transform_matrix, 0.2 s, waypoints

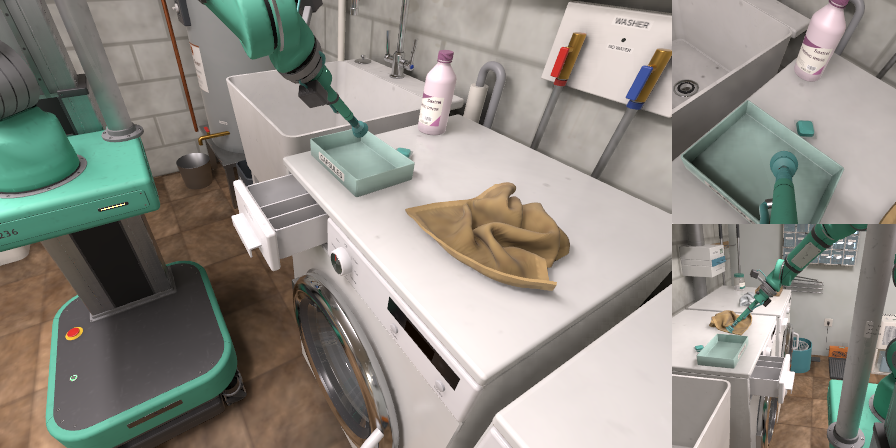R 333 585 947, -23 66 -72, 71 62 34, 40. Camera 874 220 1237, -67 39 -63, 49 87 1
matrix: -0.666 0.708 -0.235 0.333 0.427 0.620 0.658 0.585 0.611 0.338 -0.716 0.947; gripper: 0.040

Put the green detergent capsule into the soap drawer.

matrix: -0.805 0.590 -0.056 0.335 0.483 0.707 0.516 0.629 0.344 0.389 -0.855 0.947
